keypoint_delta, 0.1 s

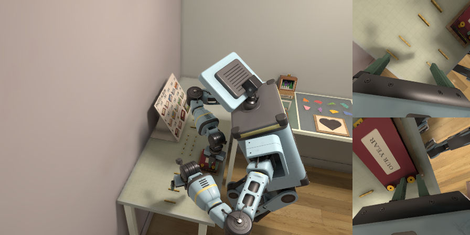R 209 1176 1062, 0 100 0, 88 0 -48, 27. L 37 1109 873, -10 94 34, 97 1 26, 106. Base. Camera 1222, 0 61 79, 100 0 0

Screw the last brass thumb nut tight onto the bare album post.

R500500500494500480506500520 B500500500
